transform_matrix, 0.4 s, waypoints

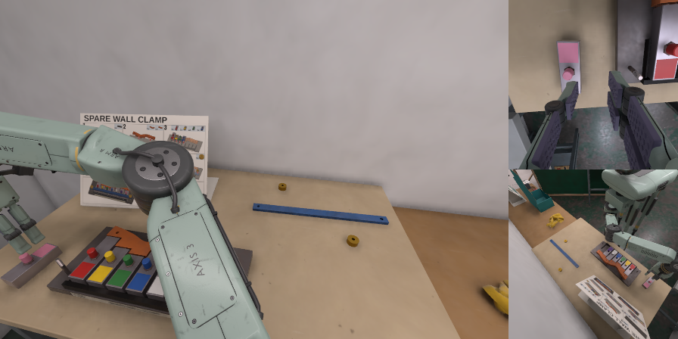R 367 587 122, -1 -1 -100, 5 -100 1, 36. Base. Camera 241 28 481, 80 27 -54, 32 -95 0
matrix: 0.999 0.051 -0.005 0.367 0.051 -0.999 -0.012 0.587 -0.006 0.012 -1.000 0.122; gripper: 0.036
base: 0.000 0.000 0.000

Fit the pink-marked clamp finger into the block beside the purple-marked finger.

matrix: 0.999 0.050 0.000 0.361 0.050 -0.999 0.002 0.628 0.001 -0.002 -1.000 0.079
